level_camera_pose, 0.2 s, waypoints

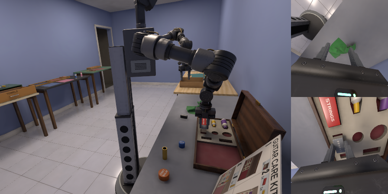R 334 490 819, 0 100 0, 94 0 -35, 29. L 342 294 1332, 1 100 0, 98 -1 21, 59. Base. Camera 546, -2 32 95, 100 6 0
R583622455500600500594500465029 L585574583501600500598499521059 B500500500

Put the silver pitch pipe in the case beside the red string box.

R583622455500600500594500465001
